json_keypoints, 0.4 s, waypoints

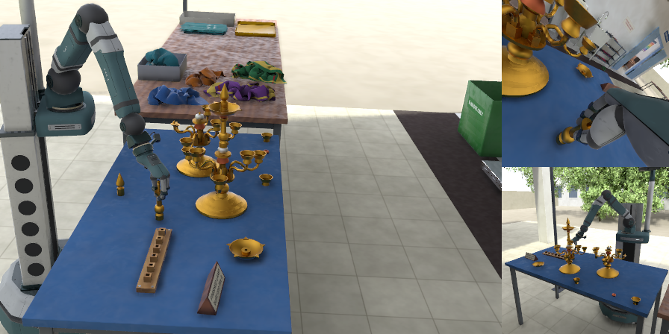R 361 -467 93, 0 0 -100, 52 -85 0, 9, tips 14 33 124, 22 56 126, 4 57 125. Base. Camera 260 -2044 931, 22 88 -42, 97 -22 4
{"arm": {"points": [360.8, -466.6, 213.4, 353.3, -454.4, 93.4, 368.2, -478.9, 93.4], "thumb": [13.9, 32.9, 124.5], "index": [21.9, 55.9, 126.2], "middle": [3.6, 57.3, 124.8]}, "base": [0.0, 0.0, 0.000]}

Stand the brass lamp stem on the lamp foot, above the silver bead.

{"arm": {"points": [361.0, -466.6, 241.9, 355.6, -458.2, 121.9, 366.0, -475.3, 121.9], "thumb": [17.9, 52.9, 117.6], "index": [20.4, 41.9, 120.2], "middle": [4.1, 51.3, 122.0]}, "base": [0.1, 0.0, 0.000]}
